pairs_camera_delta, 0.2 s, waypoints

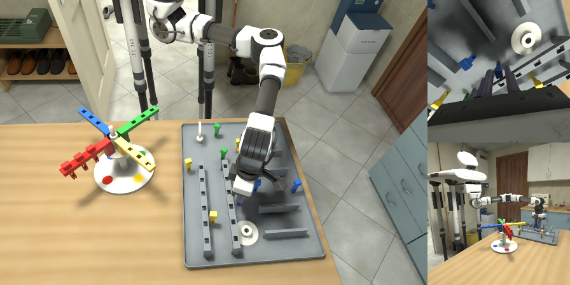R 79 146 775, -6 63 77, -32 72 -61, 26. Base. Camera 761, 5 -63 -78

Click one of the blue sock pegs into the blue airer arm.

position x=+0 y=-1 z=+0 rotation rx=+0.0 ry=+0.1 rz=+0.0 grip=-26 | base forward=+0 left=+0 turn_left=+0.0
